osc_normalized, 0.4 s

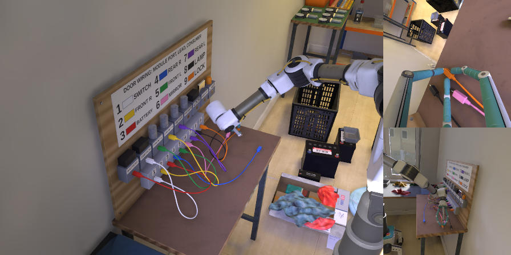R 561 -526 20, -18 -67 -72, 19 70 -69, 20, tips 0 -16 200, 14 8 200, -14 8 199. Base. Camera 268 869 1025, 29 -76 -58, -93 -36 0

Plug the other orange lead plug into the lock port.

[-0.002, -0.001, -0.022, 0.000, 0.000, 0.000, 1.00, 0.000, 0.036, 0.000, -0.006, -0.003, 0.000, 0.006, -0.003, 0.000, 0.000, 0.000, 0.000]
